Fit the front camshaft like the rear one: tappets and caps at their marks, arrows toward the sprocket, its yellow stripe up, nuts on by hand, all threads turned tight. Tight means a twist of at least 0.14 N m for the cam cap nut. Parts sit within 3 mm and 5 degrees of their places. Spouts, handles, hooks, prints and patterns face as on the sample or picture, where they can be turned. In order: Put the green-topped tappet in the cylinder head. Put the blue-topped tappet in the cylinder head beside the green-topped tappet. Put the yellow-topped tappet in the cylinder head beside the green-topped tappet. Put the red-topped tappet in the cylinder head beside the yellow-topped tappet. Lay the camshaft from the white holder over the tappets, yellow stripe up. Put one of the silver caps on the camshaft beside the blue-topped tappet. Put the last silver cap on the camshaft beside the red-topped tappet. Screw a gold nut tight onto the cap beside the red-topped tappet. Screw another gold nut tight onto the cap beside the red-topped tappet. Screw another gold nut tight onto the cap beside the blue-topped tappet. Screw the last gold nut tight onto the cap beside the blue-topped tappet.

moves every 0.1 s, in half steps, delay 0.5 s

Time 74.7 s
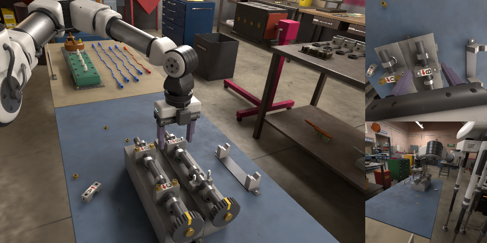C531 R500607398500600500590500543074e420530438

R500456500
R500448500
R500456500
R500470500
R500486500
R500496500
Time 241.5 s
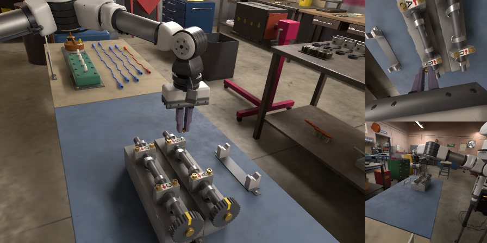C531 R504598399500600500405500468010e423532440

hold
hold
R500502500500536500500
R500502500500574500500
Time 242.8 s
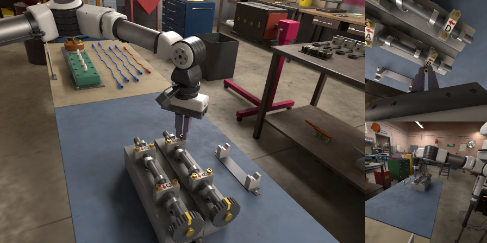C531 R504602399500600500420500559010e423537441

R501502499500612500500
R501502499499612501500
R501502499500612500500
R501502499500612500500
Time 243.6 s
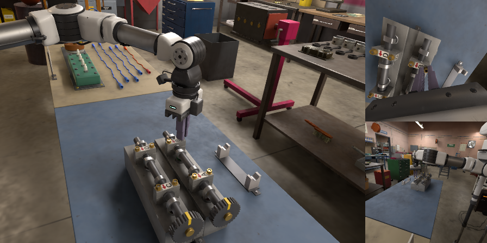C531 R504602400500600500568500574010e423540442

R500502497499610501500
R500502497499612501500
R499502499499612501500
R499502499499612501500
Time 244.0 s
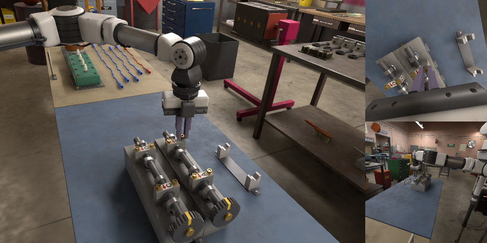C531 R504602400500600500600500499010e423542442

R499502499499610501500
R499502499500600503500
R499502499500586503500
R499502499500552500500
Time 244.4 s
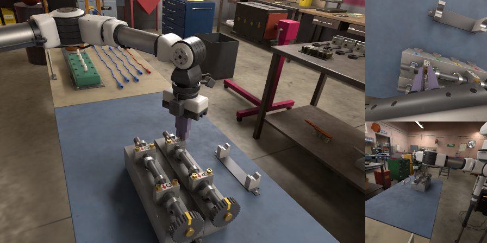C531 R504602400501600500566500425010e423543442

hold
hold
hold
R500502500500500503510
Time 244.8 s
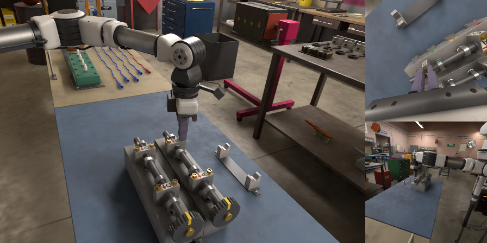C531 R504602399500600500495500400010e423544442

R500502500500500503508
R500502500500498500500
hold
hold
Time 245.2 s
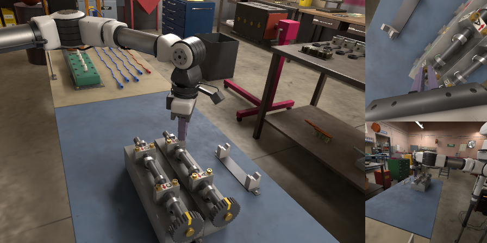C531 R504602399501600500480500402010e423544442

hold
R500500500500482500500
R500500500500448500500
R500500500500418500500
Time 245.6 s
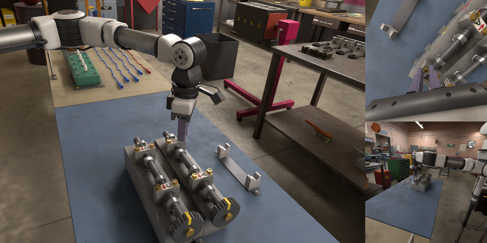C531 R504603399500600500480500402018e423544442

R500498500500398500500e500500500
R500498500500390500500
R500500500501388499500
R500500500501390499500
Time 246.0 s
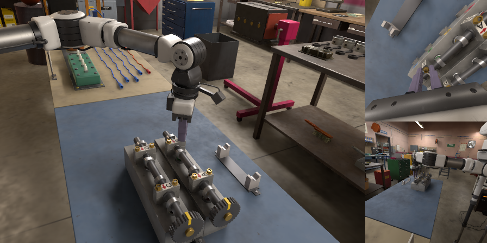C531 R504603399500600500498500400018e423544442

R500498500500390500500
R500500500500388500500
R500500500500388500500
R500500500500388500500
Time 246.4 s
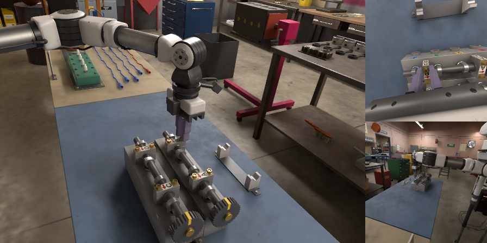C531 R504603400500600500570500428018e423543442

R501500501501388499500e500500500
R501500501501390499500
R500500500500390500500
R499498501500388500500
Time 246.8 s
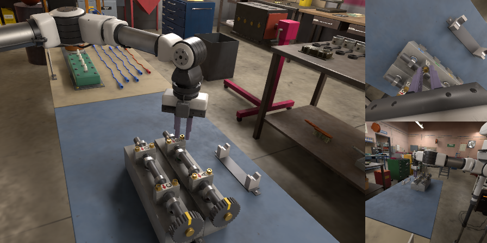C531 R504602399500600500600500503018e423541441

R499498501501388499500
R500500500501388499500
R500502500500388500500
R500500500500388500500
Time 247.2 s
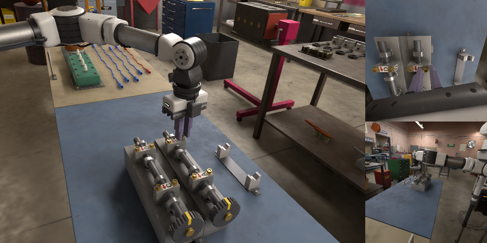C531 R504602400500600500565500576018e424541441

R500500500501388499500
R500500500501390499500
R500500500500390500500
R500500500500388500500
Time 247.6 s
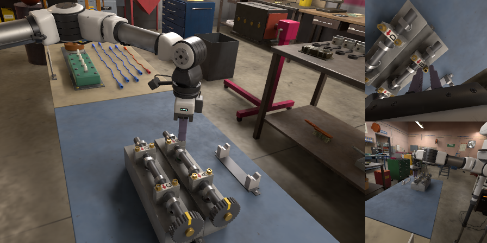C531 R504602400499600500486500599018e423539441

R500500500501388499500
R500500500501394499500
R500500500500406500500
R500500500500432500500
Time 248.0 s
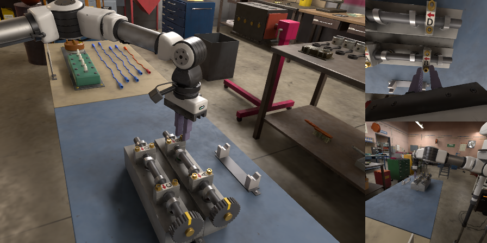C531 R504602400500600500418500557018e423537441

R500500500500468500500
R500500500500492500500
hold
hold
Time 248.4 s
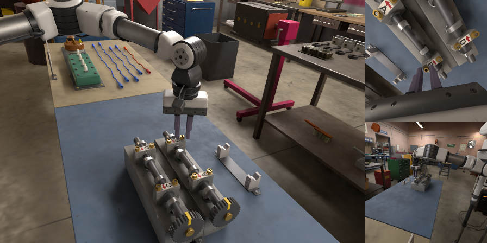C531 R504602400500600500402500482018e423534440

R500500500500500500483
hold
hold
hold
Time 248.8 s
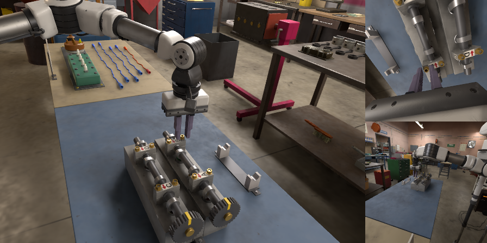C531 R504602400500600500405500468018e423533440

hold
hold
R501500501500520500500
R501500501500554500500
R500500500500582500500
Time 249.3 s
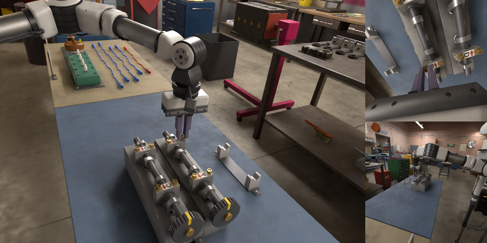C531 R504602400500600500405500468010e423533440

R500500500500600500500
R500500500499608501500
R500500500499612501500
R500500500500612500500
R500500500499612501500
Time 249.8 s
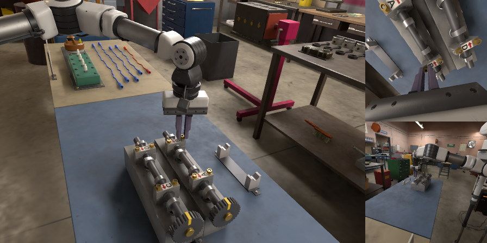C531 R504602400500600500400500503010e423534440

R500500500499612501500
R500500500500612500500
R500500500500610500500
R500500500499610501500
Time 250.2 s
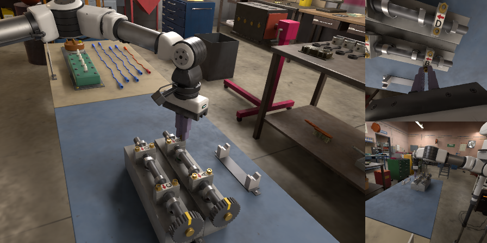C531 R504602400500600500434500575010e423537441

R501500501499612501500
R501500501500612500500
R501500501500612500500
R501500501499612501500
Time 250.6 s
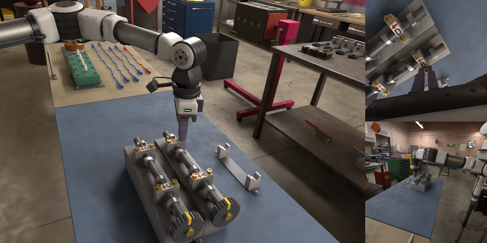C531 R504602399500600500512500599010e423539441

R501500501500610500500
R501500501500610500500
R501500501500612500500
R501500501500612500500
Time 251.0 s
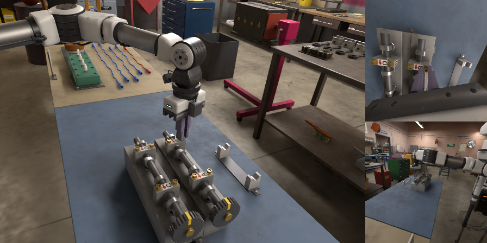C531 R504602399500600500582500558010e423540441

R501500501500612500500
R501500501500612500500e504512499
R501500501500610500500
R501500501500610500500
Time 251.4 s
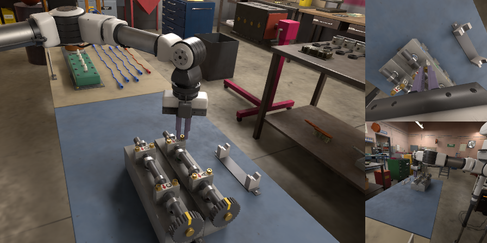C531 R504602399500600500598500478010e423542442

R501500501501606501500
R501500501501596501500
R501500501500568500500
R501500501500532500500
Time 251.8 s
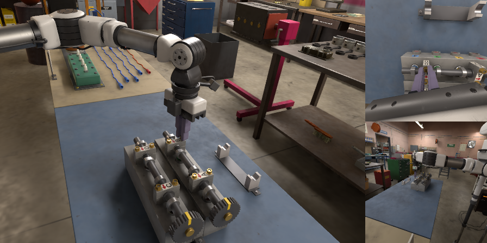C531 R504602399501600500549500413010e423544442

hold
hold
R503500500500500500510
R503500500500500500508
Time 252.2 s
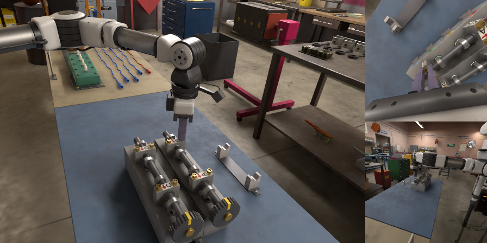C531 R504603400501600500484500401010e423544442

hold
hold
hold
hold
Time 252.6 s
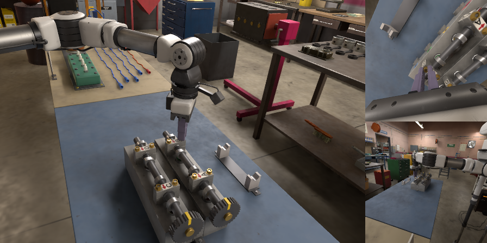C531 R504603400500600500479500402010e423544442

R500500500500492500500
R500500500500464500500
R499500501500432500500
R499500501500406500500
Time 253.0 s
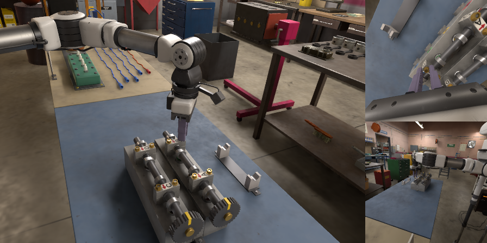C531 R504602400500600500480500402018e423544442

R500500500500394500500
R499500499500390500500
R499500499500388500500
R500500500500388500500
